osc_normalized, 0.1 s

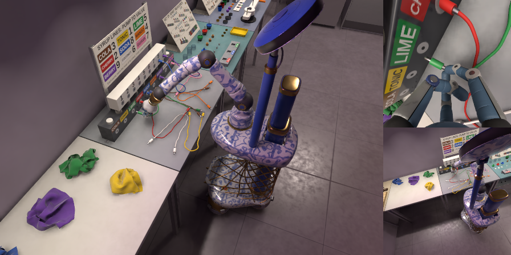R 636 184 911, 53 0 -85, -85 -1 -53, 11, tips 0 28 101, 6 0 143, -6 0 144. Base. Camera -143 1226 2169, 27 -62 -74, -92 -39 -1

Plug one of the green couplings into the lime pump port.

[0.012, -0.001, -0.001, 0.000, 0.000, 0.000, 0.83, 0.000, 0.000, 0.000, 0.000, 0.000, 0.000, 0.000, 0.000, 0.000, 0.000, 0.000, 0.000]
